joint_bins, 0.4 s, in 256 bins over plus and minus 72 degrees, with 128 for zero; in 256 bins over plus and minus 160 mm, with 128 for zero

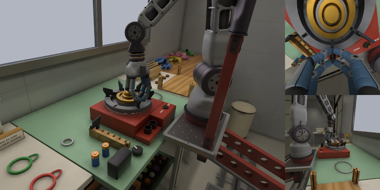R joints -35 2 138 11 46 147, 528 201 150, -15 6 -99, -49 -87 3, 0, tips 19 -8 146, 18 9 147, -18 8 146, -18 -8 146. Torso joints 356. Base. Camera 182 788 486, 44 -79 -43, -85 -52 6

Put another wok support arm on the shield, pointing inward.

128 129 129 128 126 127 0 128 118 134 128 143 137 128 143 137 128 113 137 128 128 128 128
